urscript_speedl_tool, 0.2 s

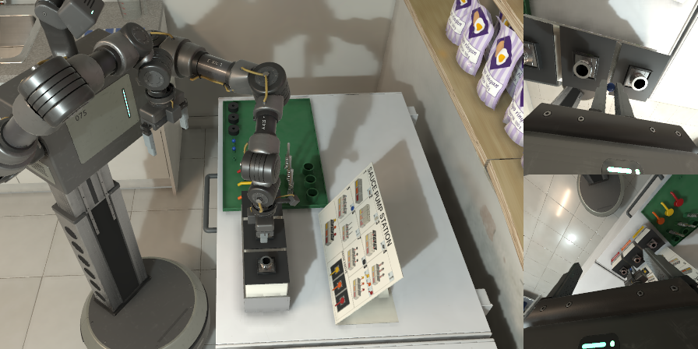R -236 892 944, 0 100 0, 58 0 82, 110. L 8 1198 857, 0 100 0, 5 0 -100, 15. Base. Camera 1434, 0 74 67, 100 0 0

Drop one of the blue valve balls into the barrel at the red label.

speedl(in_tool([0.000, -0.002, 0.000, 0.00, 0.00, 0.00]), a=5) # right
rq_move(0) # right
speedl(in_tool([0.014, 0.182, -0.005, 0.00, 0.00, 0.00]), a=5) # left
rq_move(226) # left
set_base([0.000, 0.000, 0.00])
